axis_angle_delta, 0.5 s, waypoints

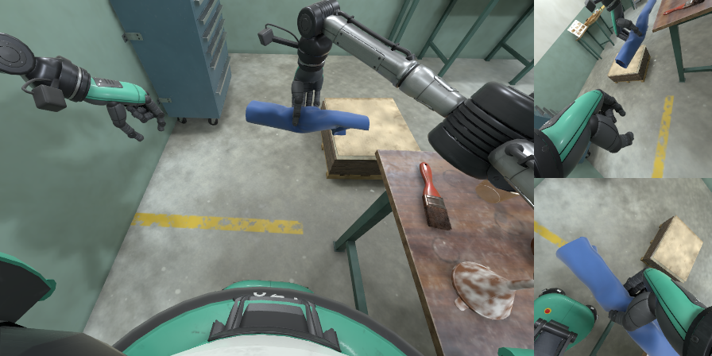R 552 -47 153, -57 1 -82, 82 -2 -57, 24, tips 21 19 124, 20 62 127, 3 55 126, -12 54 122, -28 51 110. L 445 304 193, -1 0 -100, -70 72 0, 20, tips 15 -22 124, 16 -72 125, 6 -43 74, -10 -41 66, -21 -39 60. Base. Head 4 52. Camera 111 5 526, 55 4 -84, 6 -100 -1

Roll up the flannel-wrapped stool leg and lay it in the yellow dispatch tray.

right position: -0.1 0.0 0.1; rotation: 0.53 -0.84 -0.09 0.1; gripper: 1.0; thumb: -0.3 3.5 -1.0; index: 0.0 -2.2 -0.8; middle: 0.1 -1.0 -0.5; ring: 0.1 -0.4 -0.1; little: 0.1 -0.2 -0.1
left position: -0.1 0.0 0.1; rotation: 0.02 -1.00 -0.05 0.1; gripper: 2.0; thumb: 0.0 0.0 0.0; index: 0.0 0.0 0.0; middle: 0.0 0.0 0.0; ring: 0.0 0.0 0.0; little: 0.1 -0.1 -0.2
base: 1.0 0.0 0.0
